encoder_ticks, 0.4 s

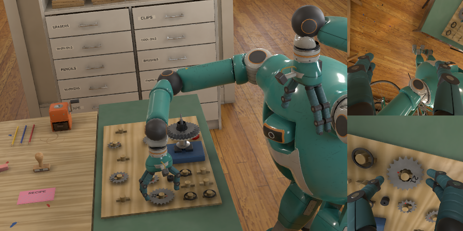R joints 89 50 -69 93 82 -86 66, 521 -128 43, 2 0 -100, 100 -6 2, 91, tips 0 -55 145, 12 53 147, -12 54 147. L joints 28 137 28 96 -36 111 -56, 302 320 470, 0 0 -100, 0 -100 0, 126, tips 0 75 145, 12 -74 147, -12 -74 147. Torso joints 438. Base. Camera 1024 1226 1092, -34 -81 -47, -90 42 -7
3066,2612,1260,3106,2975,1069,2799,91,0,-55,145,12,53,147,-12,54,147,2367,3607,2362,3140,1643,3316,1408,126,0,75,145,12,-74,147,-12,-74,147,438,0,0,2048

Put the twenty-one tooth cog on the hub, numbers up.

3059,2607,1254,3100,2967,1074,2791,92,0,-55,145,12,54,146,-12,53,147,2367,3607,2362,3140,1643,3316,1408,126,0,75,145,12,-74,147,-12,-74,147,438,0,0,2048
